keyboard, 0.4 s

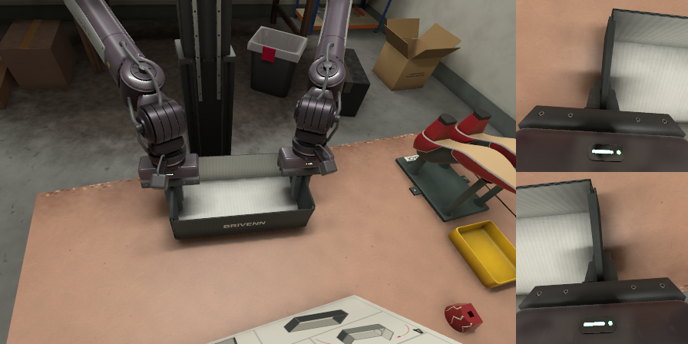R -124 539 335, 3 98 -18, -99 0 -17, 6. L 154 534 381, 4 98 -20, -99 0 -17, 6. Base. Camera 559, 8 77 63, 99 -11 0

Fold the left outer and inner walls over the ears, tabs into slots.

R> w1 x6 L> f15 w1
